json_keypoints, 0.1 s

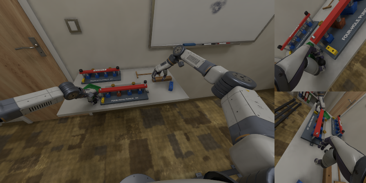R 670 -264 97, 0 0 -100, 20 98 0, 41, tips 14 19 124, 24 75 125, 6 75 125, -10 40 66, -22 40 59. L 619 218 -1, 0 0 -100, -93 37 0, 24, tips 15 -26 124, 24 -63 125, 7 -65 125, -10 -42 56, -22 -42 51. Base. Head -9 44. Camera 131 -13 517, 72 -12 -69, -16 -99 0
{"right": {"points": [669.9, -263.8, 217.3, 663.8, -293.7, 97.2, 675.8, -233.7, 97.3], "thumb": [14.5, 19.1, 124.4], "index": [24.1, 75.2, 125.1], "middle": [6.3, 75.4, 125.4], "ring": [-9.8, 40.0, 66.0], "little": [-21.7, 39.6, 59.2]}, "left": {"points": [618.0, 217.2, 119.0, 598.2, 225.5, -1.1, 638.8, 209.5, -1.0], "thumb": [15.0, -25.6, 124.3], "index": [24.1, -63.5, 125.3], "middle": [6.5, -65.0, 125.2], "ring": [-9.9, -42.5, 56.1], "little": [-21.8, -41.6, 50.8]}, "base": [0.0, 0.0, 0.000], "head": [-0.160, 0.761]}

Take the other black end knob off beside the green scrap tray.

{"right": {"points": [670.0, -263.8, 217.2, 663.9, -293.8, 97.2, 675.9, -233.6, 97.3], "thumb": [14.6, 19.2, 124.4], "index": [24.1, 75.3, 125.1], "middle": [6.3, 75.4, 125.3], "ring": [-9.8, 40.1, 66.2], "little": [-21.4, 39.5, 58.8]}, "left": {"points": [618.2, 217.2, 119.0, 591.5, 228.2, -1.0, 645.8, 206.8, -0.9], "thumb": [15.0, -17.6, 124.3], "index": [24.1, -74.5, 125.3], "middle": [6.5, -75.0, 125.2], "ring": [-9.9, -40.5, 59.1], "little": [-21.8, -40.6, 51.8]}}
